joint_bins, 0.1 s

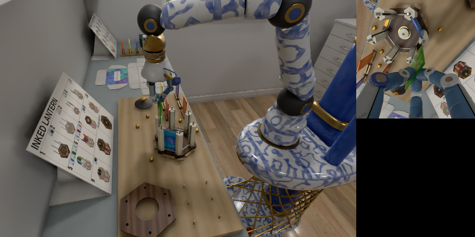R joints -10 23 -24 83 4 77 -15, 528 -79 256, -4 -9 -100, 100 3 -4, 0, tips 0 -9 146, 5 5 145, -6 5 145. Torso joints 494. Base. Camera 584 487 639, -17 -75 -64, -98 19 3

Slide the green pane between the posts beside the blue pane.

129 129 128 128 129 128 127 9 128 128 128 128 128 128 128 128 128 128 128 128 128
